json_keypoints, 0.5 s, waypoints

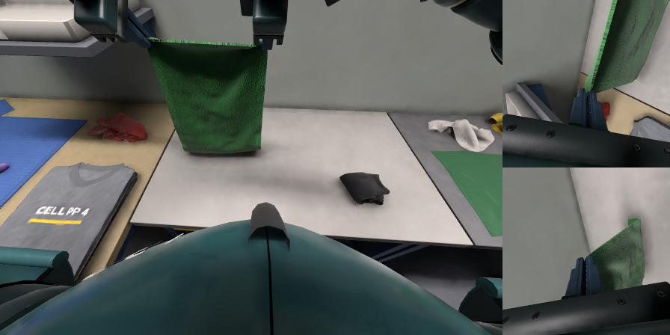R 531 1 1178, 64 0 -77, -77 1 -64, 3. L 529 261 1176, 65 0 -76, -76 0 -65, 4. Base. Head 4 52. Camera 104 5 1305, 61 4 -79, 7 -100 0
{"right": {"points": [454.0, 1.2, 1269.7, 539.9, 1.3, 1185.1, 521.8, 1.5, 1170.1]}, "left": {"points": [451.7, 260.0, 1267.2, 520.5, 260.5, 1168.1, 538.5, 260.5, 1183.5]}, "base": [0.0, 0.0, 0.000], "head": [0.069, 0.907]}

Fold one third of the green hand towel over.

{"right": {"points": [420.9, 1.2, 1232.8, 491.4, 1.3, 1135.2, 474.3, 1.5, 1124.9]}, "left": {"points": [419.4, 260.8, 1230.1, 473.2, 261.5, 1122.4, 490.3, 261.4, 1132.8]}, "base": [0.1, 0.2, 0.000], "head": [0.067, 0.907]}
